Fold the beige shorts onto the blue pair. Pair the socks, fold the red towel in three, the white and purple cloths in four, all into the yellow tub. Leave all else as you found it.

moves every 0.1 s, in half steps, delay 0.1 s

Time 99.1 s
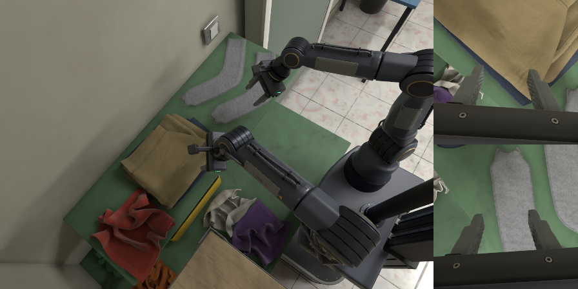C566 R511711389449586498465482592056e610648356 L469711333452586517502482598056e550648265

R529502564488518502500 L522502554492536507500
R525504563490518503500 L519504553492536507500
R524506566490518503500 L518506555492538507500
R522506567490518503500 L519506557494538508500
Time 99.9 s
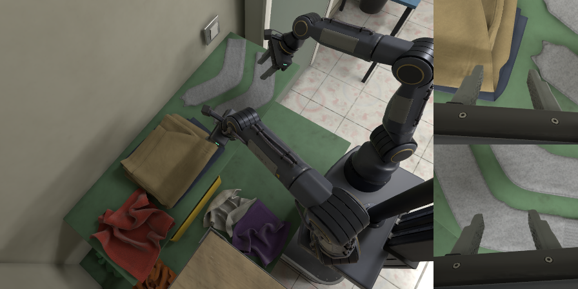C566 R520714418445583499492495600056e610650366 L477714358457584533555496583056e547649274

R512512563495518504500e474512517 L518512561498532507500
R509514560497516503500 L518514561499530504500
R508516558497514503500 L518516561501528504500
R508518558499514503500 L519518563501526504500
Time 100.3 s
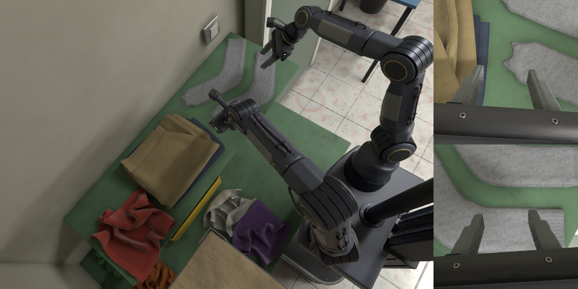C566 R522717432443582503504499600056e605652370 L480717372462582542574499567056e544651281

R505528555500514500500 L521528565501524502500
R502540552500512500500 L520540563500520500500
R498542540500508500500 L517542553500514500500
R499534528500506500500 L512534538500510500500
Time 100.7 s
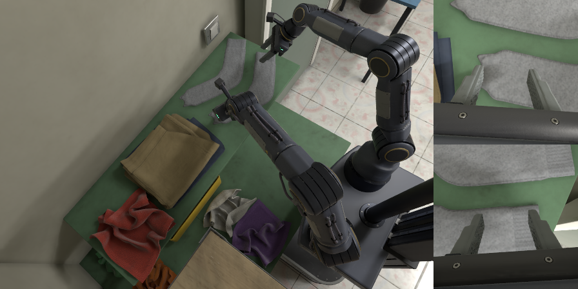C566 R522725444443582507514500599056e600656376 L484724386469582548584500554056e539655290

R500518513 L508518518
hold
R503498495
hold
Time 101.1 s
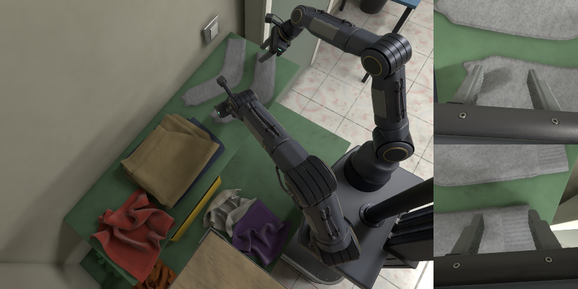C566 R522728447443582509516500599056e597658379 L485728390470582549586500552056e538657295

L501500497
hold
R499498496
hold
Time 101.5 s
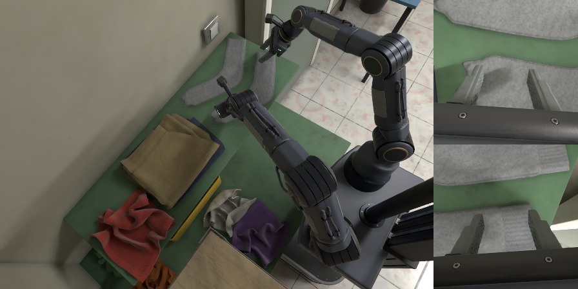C566 R522728447443582509516500599056e597658378 L485728390470582549586500552056e538657295

R499496496
hold
hold
hold
R505504496 L503502495
